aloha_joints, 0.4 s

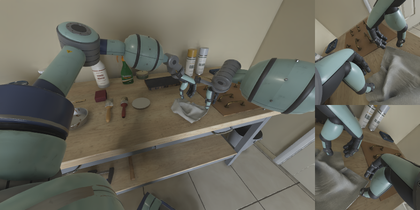R joints 98 12 -93 86 -118 76 -107, 619 44 48, 0 0 -100, 100 9 0, 31, tips 15 23 125, 21 69 126, 4 70 125, -12 70 122. L joints -64 144 54 85 117 -36 -3, 647 157 41, -2 -1 -100, -76 65 0, 31, tips 15 -24 124, 21 -70 126, 4 -69 125, -12 -71 122. Torso joints 237. Camera 122 42 376, 69 39 -61, 49 -87 -1
[-1.108, 2.518, 0.938, 1.483, 2.038, -0.629, -0.057, 0.32, 0.015, -0.024, 0.124, 0.021, -0.070, 0.126, 0.004, -0.069, 0.125, -0.012, -0.071, 0.122, 1.704, 0.217, -1.628, 1.496, -2.067, 1.321, -1.874, 0.33, 0.015, 0.023, 0.125, 0.021, 0.069, 0.126, 0.004, 0.070, 0.125, -0.012, 0.070, 0.122, 0.237]

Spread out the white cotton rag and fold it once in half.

[-1.107, 2.520, 0.940, 1.479, 2.041, -0.632, -0.059, 0.32, 0.015, -0.024, 0.124, 0.021, -0.069, 0.126, 0.004, -0.069, 0.125, -0.012, -0.071, 0.122, 1.702, 0.216, -1.620, 1.494, -2.069, 1.327, -1.879, 0.33, 0.015, 0.023, 0.125, 0.021, 0.069, 0.126, 0.004, 0.070, 0.125, -0.012, 0.070, 0.122, 0.225]
